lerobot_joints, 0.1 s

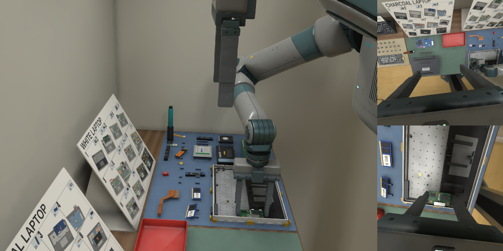R joints 55 37 -104 128 45 -82 10, 343 -144 22, 0 0 -100, -100 4 0, 74. L joints 117 43 -91 117 -64 96 -105, 486 194 513, 0 0 -100, 0 -100 0, 128. Torso joints 874. Base. Camera 550 908 736, -1 -92 -39, -100 0 3
{"right_j1.pos": 54.7, "right_j2.pos": 37.2, "right_j3.pos": -104.1, "right_j4.pos": 127.7, "right_j5.pos": 45.4, "right_j6.pos": -81.8, "right_j7.pos": 10.0, "right_grip.pos": 58, "left_j1.pos": 117.5, "left_j2.pos": 43.1, "left_j3.pos": -91.2, "left_j4.pos": 117.0, "left_j5.pos": -64.1, "left_j6.pos": 96.3, "left_j7.pos": -104.7, "left_grip.pos": 100, "t1.pos": 874.2, "forward.pos": 0.0, "left.pos": 0.0, "turn_left.pos": 0.0}

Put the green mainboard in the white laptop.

{"right_j1.pos": 55.6, "right_j2.pos": 37.5, "right_j3.pos": -103.6, "right_j4.pos": 129.1, "right_j5.pos": 46.5, "right_j6.pos": -82.8, "right_j7.pos": 10.5, "right_grip.pos": 66, "left_j1.pos": 117.5, "left_j2.pos": 43.1, "left_j3.pos": -91.2, "left_j4.pos": 117.1, "left_j5.pos": -64.1, "left_j6.pos": 96.3, "left_j7.pos": -104.7, "left_grip.pos": 100, "t1.pos": 874.3, "forward.pos": 0.0, "left.pos": 0.2, "turn_left.pos": 0.0}
